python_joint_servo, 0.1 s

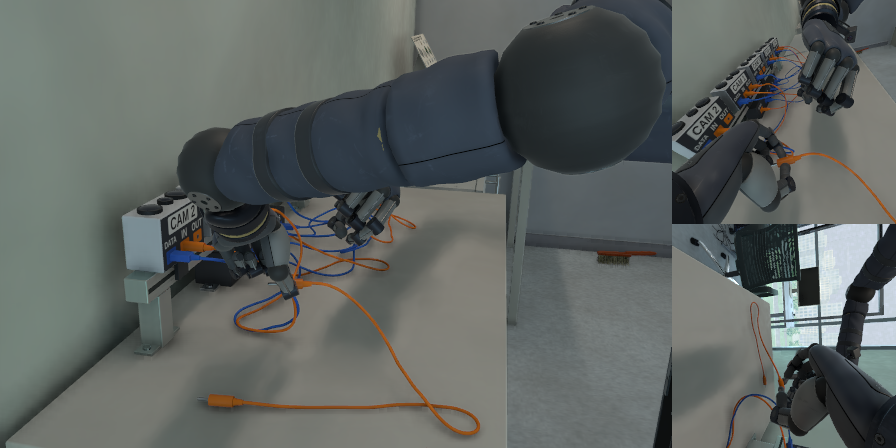R joints 48 8 -73 103 56 -47 -59, 392 219 127, 49 49 -73, -60 79 12, 11, tips 18 28 106, 18 65 108, 6 44 74, -10 40 66, -21 39 60. L joints 57 75 -75 98 124 -57 -49, 428 301 90, -27 -21 -94, -51 86 -5, 1, tips 18 -35 106, 19 -57 108, 6 -44 64, -10 -42 57, -22 -41 52. Torso joints 726. Base. Camera 185 953 397, 26 -91 -31, -96 -28 1
right.servo_j([0.836, 0.131, -1.269, 1.802, 0.982, -0.825, -1.021])
right.gripper.move(0.011)
right.move_thumb(0.018, 0.028, 0.106)
right.move_index(0.018, 0.065, 0.108)
right.move_middle(0.006, 0.044, 0.074)
right.move_ring(-0.010, 0.040, 0.066)
right.move_little(-0.021, 0.039, 0.060)
left.servo_j([0.987, 1.309, -1.312, 1.709, 2.167, -0.997, -0.860])
left.gripper.move(0.001)
left.move_thumb(0.018, -0.035, 0.106)
left.move_index(0.019, -0.057, 0.108)
left.move_middle(0.006, -0.044, 0.064)
left.move_ring(-0.010, -0.042, 0.057)
left.move_little(-0.022, -0.041, 0.052)
torso.move(0.726)
base.move(0.000, 0.000, 0.000)

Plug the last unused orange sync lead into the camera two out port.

right.servo_j([0.829, 0.133, -1.276, 1.794, 0.980, -0.813, -1.030])
right.move_thumb(0.017, 0.028, 0.106)
right.move_index(0.018, 0.065, 0.107)
left.servo_j([0.983, 1.305, -1.330, 1.855, 2.051, -0.852, -0.647])
left.gripper.move(0.000)
left.move_thumb(0.018, -0.037, 0.104)
left.move_index(0.019, -0.054, 0.106)
left.move_middle(0.006, -0.045, 0.064)
left.move_little(-0.021, -0.041, 0.052)
